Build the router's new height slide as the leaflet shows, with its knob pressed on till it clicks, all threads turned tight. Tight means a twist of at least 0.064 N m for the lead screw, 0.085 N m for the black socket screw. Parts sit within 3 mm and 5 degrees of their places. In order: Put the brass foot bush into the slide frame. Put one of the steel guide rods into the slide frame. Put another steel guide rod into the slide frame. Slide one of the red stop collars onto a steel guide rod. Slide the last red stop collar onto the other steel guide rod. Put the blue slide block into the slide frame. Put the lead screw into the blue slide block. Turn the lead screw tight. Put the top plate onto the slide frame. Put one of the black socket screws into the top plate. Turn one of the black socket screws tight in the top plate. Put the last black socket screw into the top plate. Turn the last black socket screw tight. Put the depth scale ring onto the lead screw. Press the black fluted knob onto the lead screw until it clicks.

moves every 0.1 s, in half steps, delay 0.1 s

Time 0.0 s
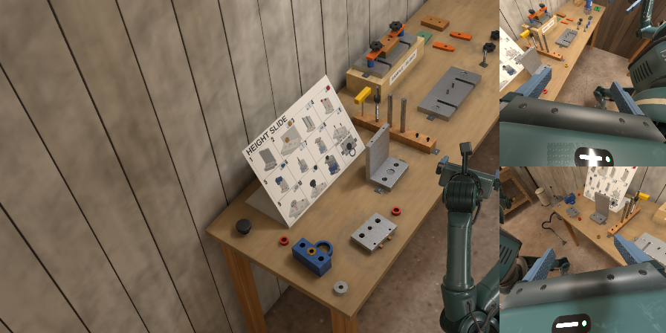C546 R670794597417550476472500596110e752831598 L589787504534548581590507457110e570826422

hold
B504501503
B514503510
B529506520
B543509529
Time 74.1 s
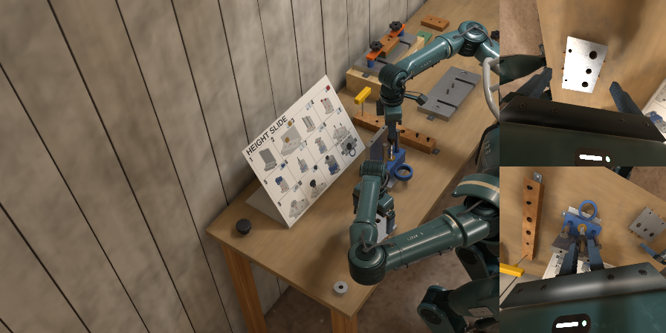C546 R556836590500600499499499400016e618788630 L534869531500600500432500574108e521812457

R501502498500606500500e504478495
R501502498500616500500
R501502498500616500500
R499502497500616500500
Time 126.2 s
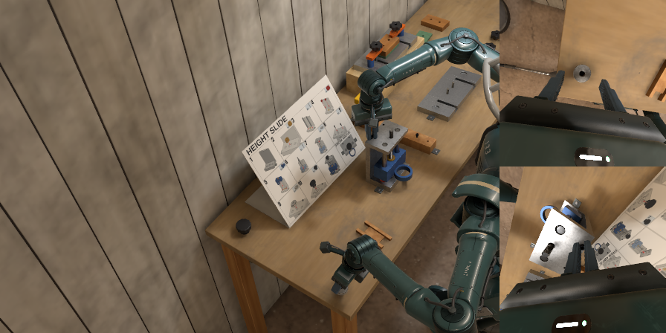C546 R541839591499600501400500496008e609786620 L506875485476595520563500578066e561810413

R498500499501616504500e508480496
R498500499501618504500
R498502499499618502500
R498502499499616502500
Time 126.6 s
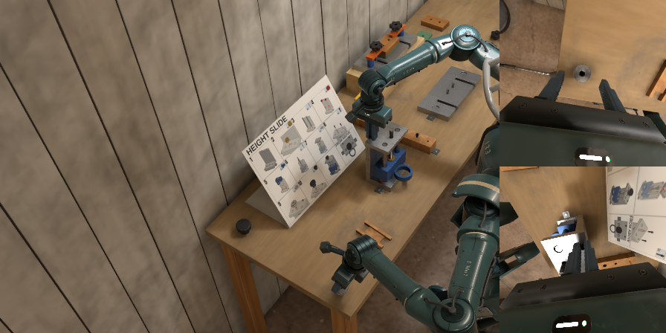C546 R541839591499600502430498572008e610783619 L506874485476595520563500578066e561810413

R498502499501616503500e505480491
R498502499501616503500
R497502501501616504500
R497502501499616504500e504474487
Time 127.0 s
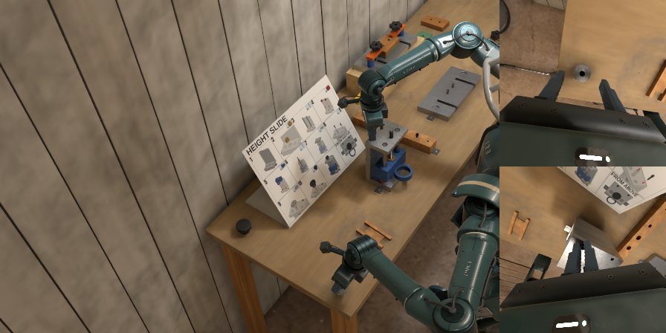C546 R541839591499600501506499600008e610779617 L506874485476595520563500578066e562810413

R497502501499618502500
R499502502501616503500
R499502502501616503500
R499502502499618502500
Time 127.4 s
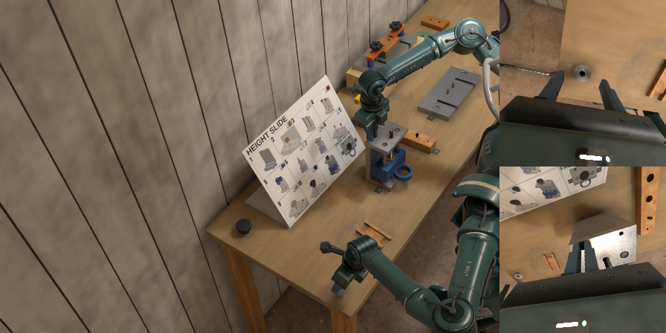C546 R541839590498600501578500563008e611774614 L506875485476595520563500578066e562810413

R499502502499618502500
R499502502499616502500
R499502504501616503500
R499502504501616503500
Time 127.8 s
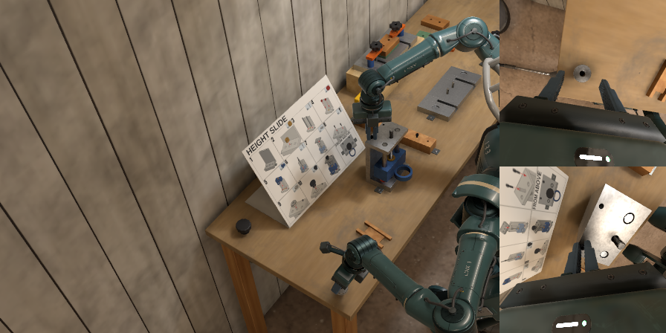C546 R541839590499600501599501484008e612770611 L506875485476595520563500578066e561810413

R499502504501618503500
R501502504499608502500
R501502504500570500500
R501502504502528501500
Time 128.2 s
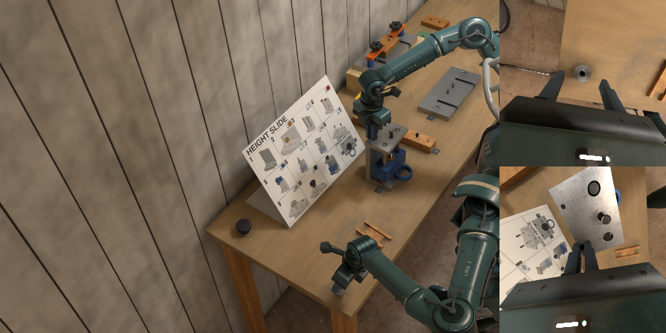C546 R541839590498600501559502419008e612766606 L506875485476595520563500578066e561810413

hold
hold
R500500500500500500500
hold
hold
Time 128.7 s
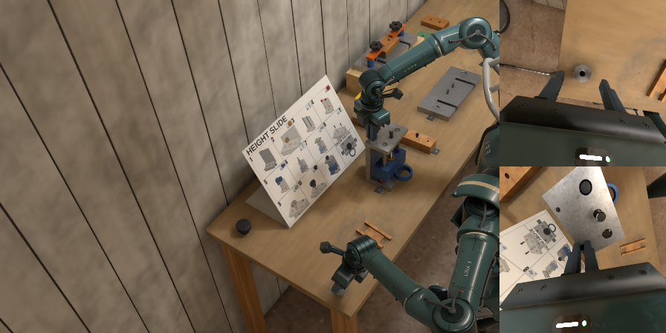C546 R541839590498600501554502416008e612765605 L506875485476595520563500578066e561810413

hold
R499500502501452498510
R501502503501406498509
R501502503501384498500
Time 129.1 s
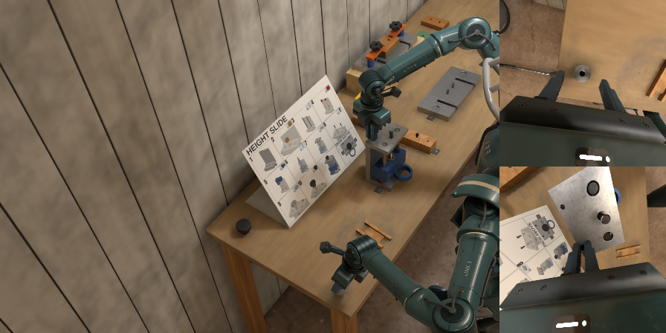C546 R541839590499600501571502429013e612766606 L506875485476595520563500578066e561810413

R500500500501384498500
R498500499501384498500
R500500500501384498500
R500500500501382498500
